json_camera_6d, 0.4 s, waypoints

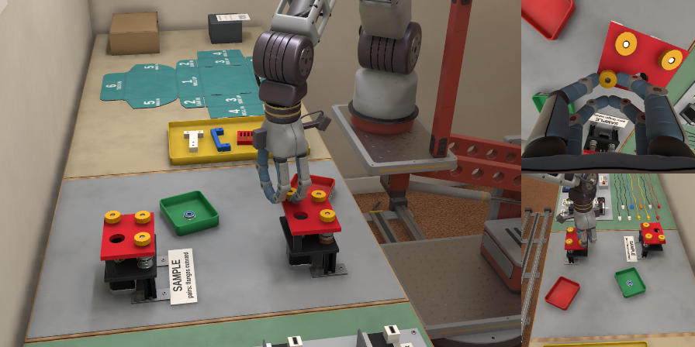R 37 34 1111, 1 86 51, 46 45 -77, 19, tips 18 -18 147, 18 18 147, -18 6 143, -18 -5 143. Camera 1502, 0 -87 -50
{"arm": {"position": [0.037, 0.034, 1.111], "rotation": [0.888, -0.240, 0.393, 0.460, 0.449, -0.766], "gripper": 0.019, "thumb": [0.018, -0.018, 0.147], "index": [0.018, 0.018, 0.147], "middle": [-0.018, 0.006, 0.143], "ring": [-0.018, -0.005, 0.143]}}

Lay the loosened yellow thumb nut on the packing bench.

{"arm": {"position": [0.049, 0.039, 1.103], "rotation": [0.215, -0.493, 0.843, 0.977, 0.102, -0.189], "gripper": 0.005, "thumb": [0.018, -0.002, 0.140], "index": [0.018, -0.003, 0.137], "middle": [-0.018, -0.004, 0.138], "ring": [-0.018, 0.005, 0.137]}}
